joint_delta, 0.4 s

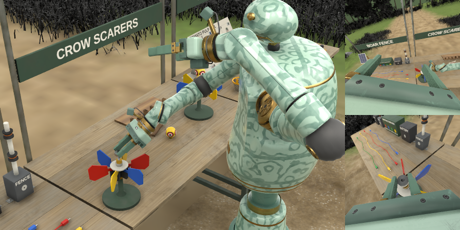R joints 42 26 -63 101 28 -64 -117, 540 -44 221, 73 34 -60, 42 -91 0, 29. L joints 35 110 20 130 -81 55 -14, 348 257 736, 84 -45 -32, -55 -73 -42, 110. Torso joints 470. Base. Camera 299 1385 1221, 3 -86 -51, -100 -3 0

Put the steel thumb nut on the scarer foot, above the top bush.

R490497494483478524499472 L501500500500500500500500 B500500500
